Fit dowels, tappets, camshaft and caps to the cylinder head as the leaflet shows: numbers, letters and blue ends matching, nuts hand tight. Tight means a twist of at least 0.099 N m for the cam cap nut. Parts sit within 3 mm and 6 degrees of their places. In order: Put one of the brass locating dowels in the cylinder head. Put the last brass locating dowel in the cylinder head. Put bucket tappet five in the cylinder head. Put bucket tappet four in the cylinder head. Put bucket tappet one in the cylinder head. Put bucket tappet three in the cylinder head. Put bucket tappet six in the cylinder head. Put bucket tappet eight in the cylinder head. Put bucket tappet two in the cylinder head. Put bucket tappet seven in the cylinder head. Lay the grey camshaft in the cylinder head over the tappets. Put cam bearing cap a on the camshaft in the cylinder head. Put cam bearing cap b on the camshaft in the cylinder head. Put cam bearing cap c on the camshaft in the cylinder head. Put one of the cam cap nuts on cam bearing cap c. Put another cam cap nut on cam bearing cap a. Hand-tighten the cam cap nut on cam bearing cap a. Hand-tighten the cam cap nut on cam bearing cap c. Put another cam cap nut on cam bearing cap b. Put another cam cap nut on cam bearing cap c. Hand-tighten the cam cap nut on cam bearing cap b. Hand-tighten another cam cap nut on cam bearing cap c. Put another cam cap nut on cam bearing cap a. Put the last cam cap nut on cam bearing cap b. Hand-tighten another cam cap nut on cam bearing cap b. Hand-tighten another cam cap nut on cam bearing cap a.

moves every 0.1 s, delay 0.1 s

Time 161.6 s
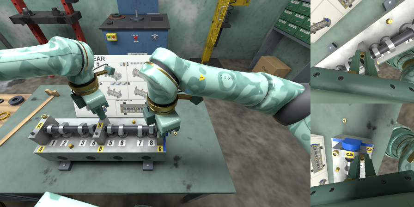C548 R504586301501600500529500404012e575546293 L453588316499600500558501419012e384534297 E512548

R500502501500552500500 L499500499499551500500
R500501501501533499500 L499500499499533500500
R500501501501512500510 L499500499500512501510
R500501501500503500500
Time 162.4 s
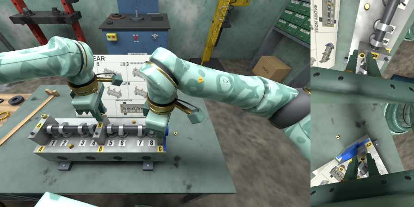C548 R504586301501600500471500404022e574549293 L453587316498600500504500400022e384537297 E512548

R500500500500457500500 L500499499500458499500e498490498
R501499499500448500500 L500500499501448499500
R500499499500447501500 L500500499501446500500
R500499500499446501500 L500500500500446500500
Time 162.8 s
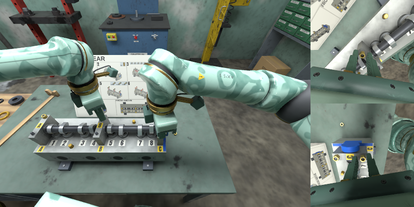C548 R505586301501600500532500405022e575544294 L453588316499600500561500421022e384534296 E512548

R500500500499446500500 L500499500500446500500
R500500499500446500500 L500499500501446500500
R500499499500446500500 L500499499501446500500
R500499500500446501500 L500499499501446500500
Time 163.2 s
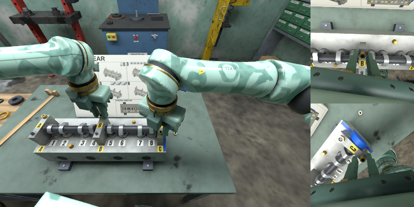C548 R504586301501600500590499457022e576536294 L453588316499600499599501489022e384532296 E512548

R500499500499446501500 L500499500501446500500
R501499499499446500500 L500500500500446500500
R500499499500446500500e500489499 L500500499500446500500e501489500
R500500500500446500500 L500499499501446500500
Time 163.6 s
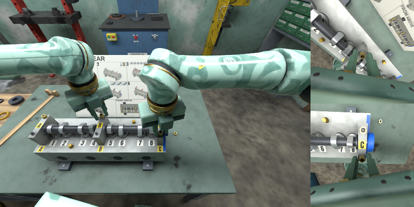C548 R505586301501600500593499536022e576529293 L453588316499600499576502565022e384529296 E512548

R500500500500447500500 L501499500501446500500
R500500500499446501500 L500500500500446500500
R500499499499446501500 L500500500501446500500
R500499499500446500500 L500499499501446500500
